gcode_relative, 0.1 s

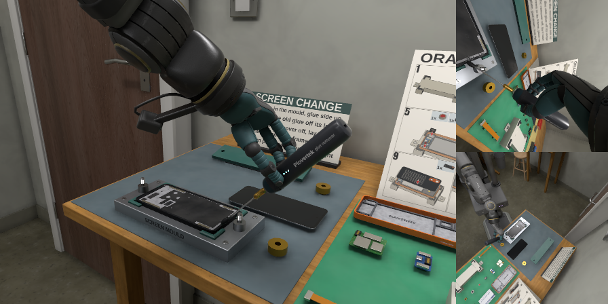R 514 -3 127, 23 -55 -81, 92 38 0, 21, tips 11 22 104, 20 55 106, 6 56 106. Base. Camera 255 -271 286, 52 78 -34, 83 -55 2

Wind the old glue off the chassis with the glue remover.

G91 G1 X0.5 Y-0.7 Z0.8 A0.0 B0.0 C0.0 S5.9
